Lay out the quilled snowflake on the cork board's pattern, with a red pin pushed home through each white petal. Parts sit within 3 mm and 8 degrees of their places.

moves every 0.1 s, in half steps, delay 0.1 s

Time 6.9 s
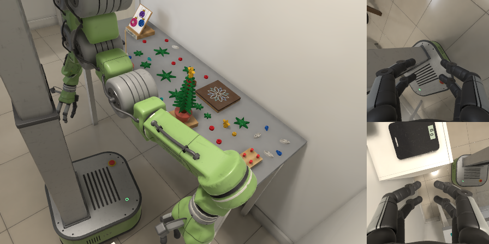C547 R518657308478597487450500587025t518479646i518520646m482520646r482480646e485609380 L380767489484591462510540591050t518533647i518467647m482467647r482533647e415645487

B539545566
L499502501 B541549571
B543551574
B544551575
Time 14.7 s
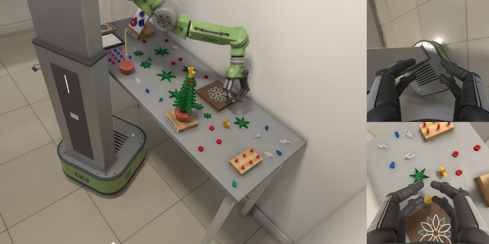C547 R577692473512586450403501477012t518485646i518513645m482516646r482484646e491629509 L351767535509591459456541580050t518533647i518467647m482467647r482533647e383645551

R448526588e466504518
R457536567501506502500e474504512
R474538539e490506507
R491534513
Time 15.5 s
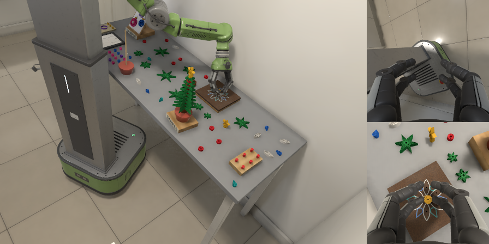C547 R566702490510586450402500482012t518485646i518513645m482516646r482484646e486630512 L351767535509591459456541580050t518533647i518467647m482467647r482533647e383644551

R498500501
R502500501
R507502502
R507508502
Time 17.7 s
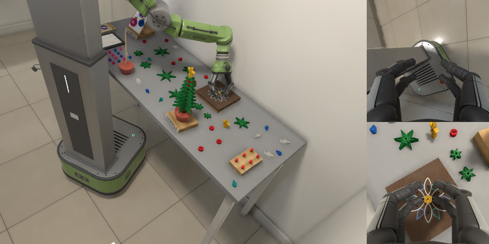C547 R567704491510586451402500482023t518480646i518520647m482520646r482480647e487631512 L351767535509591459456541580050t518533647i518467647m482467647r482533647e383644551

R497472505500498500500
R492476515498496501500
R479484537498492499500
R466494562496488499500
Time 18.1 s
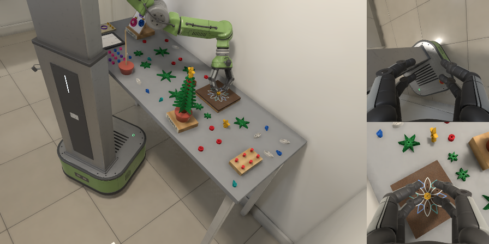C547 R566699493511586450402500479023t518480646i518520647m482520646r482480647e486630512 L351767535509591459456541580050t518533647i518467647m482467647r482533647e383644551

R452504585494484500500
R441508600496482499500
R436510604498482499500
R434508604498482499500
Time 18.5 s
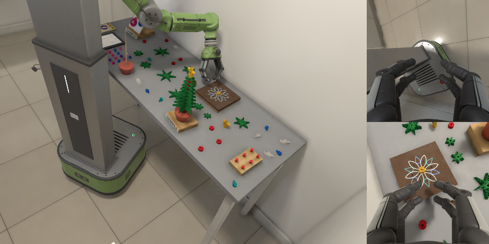C547 R556700512518584449405501468023t518480646i518520647m482520646r482480647e477631513 L351768535509591459456541580050t518533647i518467647m482467647r482533647e383644551

R434508604498480501500
R434508602501480502500
R431506601501480502500
R429504602502480501500
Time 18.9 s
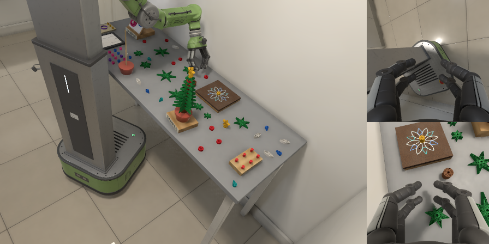C547 R542702534526583450411500454023t518480646i518520647m482520646r482480647e473631513 L351768535509591459456541580050t518533647i518467647m482467647r482533647e383644551

R430500603502478501500
R429498602503478503500
R429496600503478503500
R428496598504476505500
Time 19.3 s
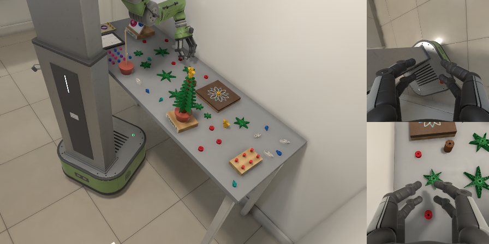C547 R527701556534583456420500440023t518480646i518520647m482520646r482480647e473631516 L351768535509591459456541580050t518533647i518467647m482467647r482533647e383644551

R429492600506476505500
R428492598506476505500e497490547
R434492590504476505500e495488547
R443494577504478505500e494492543
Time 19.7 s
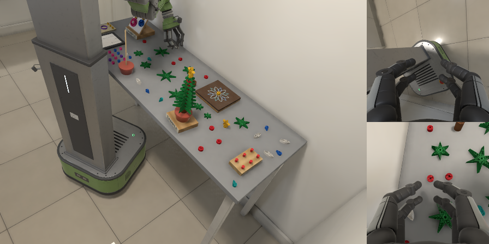C547 R512700578539585464432500426023t518480646i518520647m482520646r482480647e473630525 L351767535509591459456541580050t518533647i518467647m482467647r482533647e383644551

R461500551504484505500e494498529
R477504529503492503500e497498518
R489504513503496503500
hold
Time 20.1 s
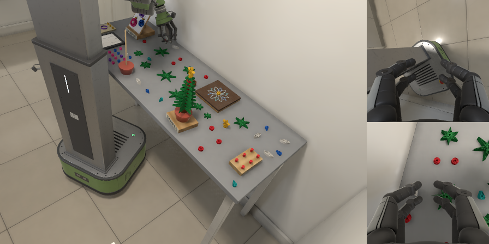C547 R504700588541586469440500420023t518480646i518520647m482520646r482480647e471629532 L351768535509591459456541580050t518533647i518467647m482467647r482533647e383645551

hold
hold
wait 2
R501500498
R503500497
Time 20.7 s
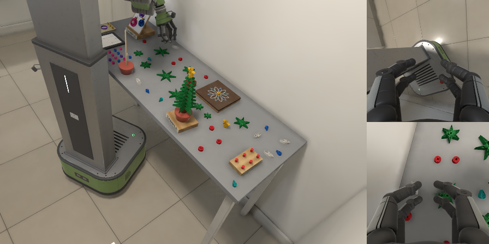C547 R504700588540587470440500420023t518480646i518520647m482520646r482480647e471629532 L351768535509591459456541580050t518533647i518467647m482467647r482533647e383645551

hold
hold
hold
B496499495
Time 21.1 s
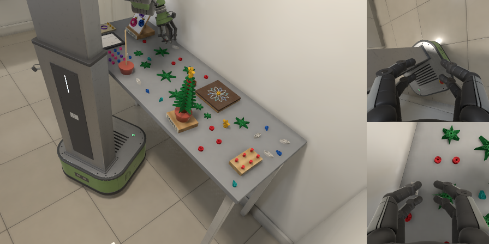C547 R504701588540587470440500420023t518480646i518520647m482520646r482480647e471629532 L351768535509591459456541580050t518533647i518467647m482467647r482533647e383645551

B484497481
B469495463
R498496488 B457493449
R497494484502500499500 B453492445
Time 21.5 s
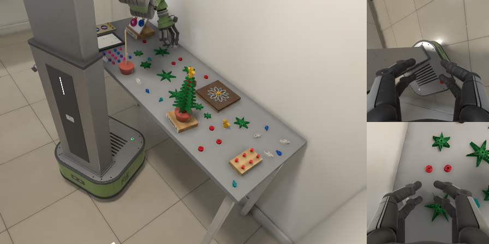C547 R508701574538586466434499424023t518480646i518520647m482520646r482480647e471629522 L351768532506590458462541583050t518533647i518467647m482467647r482533647e383645546

B457493450
B470495464
B486498482
hold
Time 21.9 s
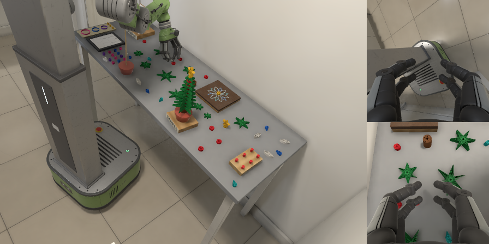C547 R509700541534587463425501434023t518480646i518520647m482520646r482480647e466629496 L348767522501591459474540588050t518533647i518467647m482467647r482533647e383645532

hold
hold
hold
hold
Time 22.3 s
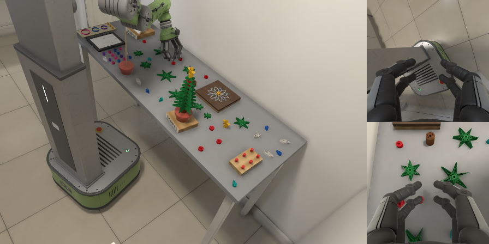C547 R510701546533586462425499434023t518480646i518520647m482520646r482480647e466629497 L349768525500590457473541587050t518533647i518467647m482467647r482533647e383645533

hold
hold
hold
hold
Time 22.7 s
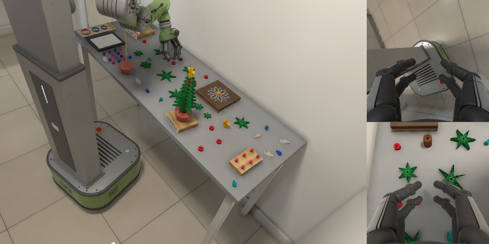C547 R509700544533586463425500434023t518480646i518520647m482520646r482480647e466629497 L349768524501591458473541587050t518533647i518467647m482467647r482533647e383645533

R501488502
R499474498
R494468501
R480468506500498500500
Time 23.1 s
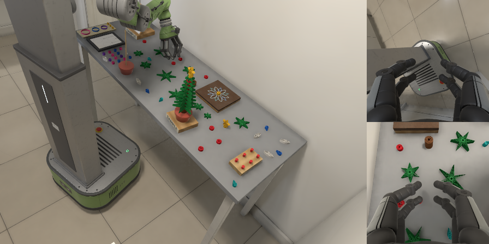C547 R509697545533586462425500434023t518480646i518520647m482520646r482480647e466628496 L349768524501591458473541587050t518533647i518467647m482467647r482533647e383645533

R455470517501494502500
R428474527501492502500
R403484526501494502500
R387490521501496502500
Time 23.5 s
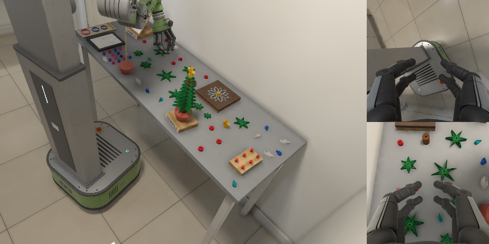C547 R495691550535587465428500430023t518480646i518520647m482520646r482480647e462625496 L349768524501591458473541587050t518533647i518467647m482467647r482533647e383645533

R380498513
R378504505
R379510498
R380514496
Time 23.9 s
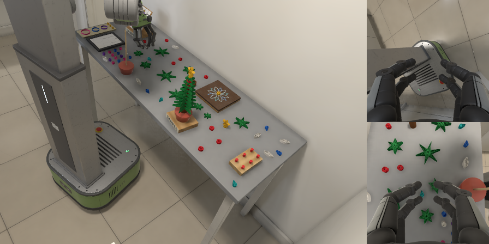C547 R472691552535587466429501429023t518480646i518520647m482520646r482480647e458625498 L349768524501591458473541587050t518533647i518467647m482467647r482533647e383645533

R382518490498504501500
R382522486498506501500
R381524481498506501500
R384526478498506501500
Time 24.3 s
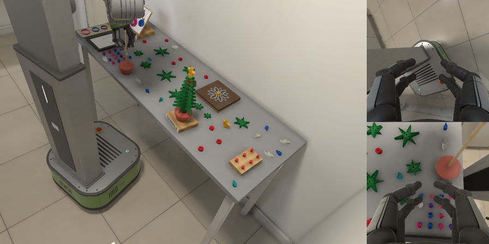C547 R447695550535586464428500431023t518480646i518520647m482520646r482480647e451626501 L349768524501591458473541587050t518533647i518467647m482467647r482533647e383645533

R397526477501508502500
R414526478
R441522483499504503500
R467516488499504503500
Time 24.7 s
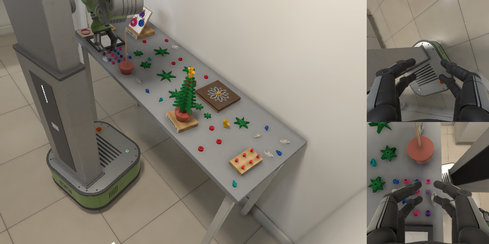C547 R426701546534586463425501433023t518480646i518520647m482520646r482480647e443629504 L349768524501591458473541587050t518533647i518467647m482467647r482533647e383645533

R487508493
hold
R502500499
hold
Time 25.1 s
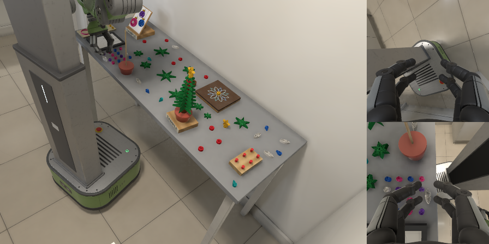C547 R423702545533586462424500435023t518480646i518520647m482520646r482480647e441630505 L349768524501591458473541587050t518533647i518467647m482467647r482533647e383645533

R499502498
R501508497
R504514495
R506526494
